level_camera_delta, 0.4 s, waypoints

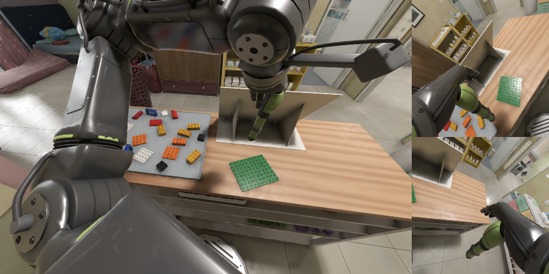R 463 207 30, 0 100 0, 55 0 83, 96, tips 15 -12 123, 21 106 124, 4 106 125, -13 107 122, -28 104 102. L 132 213 252, 1 100 -1, -55 0 -83, 96, tips 15 12 123, 21 -106 124, 4 -106 125, -13 -107 122, -28 -104 102. Base. Head 33 47. Camera 510, 0 73 68, 100 0 0

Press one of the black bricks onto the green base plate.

R500500501 L506482647496503492500 B500500500
